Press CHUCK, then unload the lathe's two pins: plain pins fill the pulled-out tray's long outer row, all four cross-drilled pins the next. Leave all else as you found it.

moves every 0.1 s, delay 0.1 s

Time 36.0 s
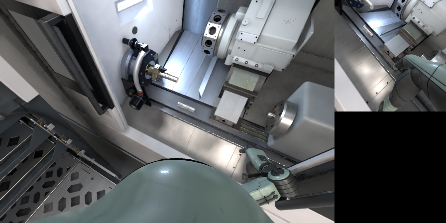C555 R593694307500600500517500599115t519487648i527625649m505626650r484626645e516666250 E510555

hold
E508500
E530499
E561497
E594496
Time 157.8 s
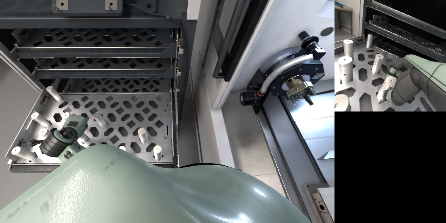C558 R388673329473596505498494600029t520532648i531580650m508580650r486552568e476660258 E545557

R500502501
R501501500
R502499499
hold
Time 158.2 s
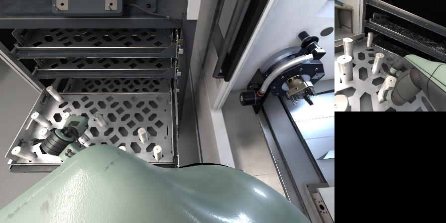C558 R387675329473596503498496600029t520532648i531580650m508580650r486552568e475660259 E545557

hold
R501496500
hold
hold
hold
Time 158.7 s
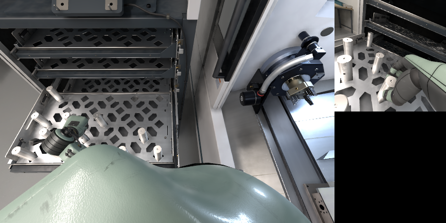C558 R388675329473596503498496600029t520532648i531580650m508580650r486552568e475660259 E545557

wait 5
R501499499t502514497i499494499m500492498
Rt501500500i500499500m500499500
Rt500499500i500501500m500501500
hold
Rt500500499i500501499m500501499
Rt500499500i500501500
Rt500495500i500505500m500505500r500500501
Ri499506500m500506500r500498505
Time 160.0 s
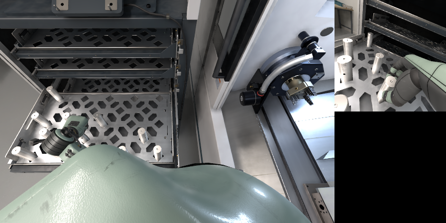C558 R387675329473596504498496600035t520529648i532583650m508583650r486552568e475660259 E545557

Rt499497500i499504500m500504500r500499506
Ri499500500r500499506
R500496500t500497500i500502500m500502500r501499506
R500489500t500495500i500505500m500505500r501498505
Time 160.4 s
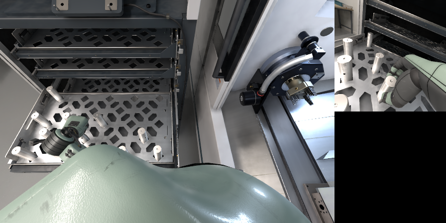C558 R387675329473596504498496600043t519525648i531587650m508588650r486551573e475660259 E545557

R500482500m500504500r501498504
R500476501
R504476505499501499500
R510482512499503500500r500500501
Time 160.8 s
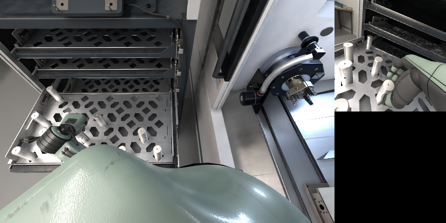C558 R387667329473596504498496600052t519521648i531592650m508592650r487548579e472658261 E545557

R517489520499504500500
R524491528499506500500
R527492532498507500500
R527495531498507500500
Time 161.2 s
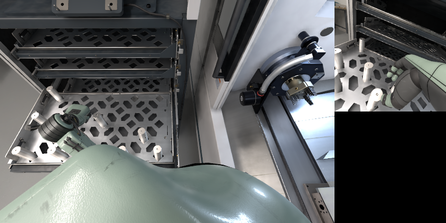C558 R394661338473596504505497600053t519520648i531592650m508592650r487548580e471657265 E545557

R524497527499506500500
R520499521500505500500
R514503514500504500500
R507509507
